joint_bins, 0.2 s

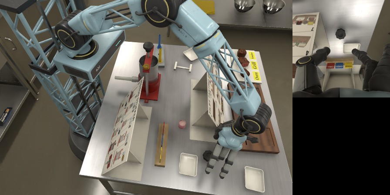R joints 4 56 -9 76 5 61 69, 801 -143 152, -21 -3 -98, 15 -99 -1, 68, tips 0 -47 176, 30 124 157, 0 44 178, -30 125 157. Torso joints 567. Base. Camera 688 -593 1024, -26 53 -81, 91 41 -2

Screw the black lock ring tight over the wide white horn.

134 148 140 107 114 145 143 113 128 128 128 128 128 128 128 128 128 128 128 128 127 128 128 128
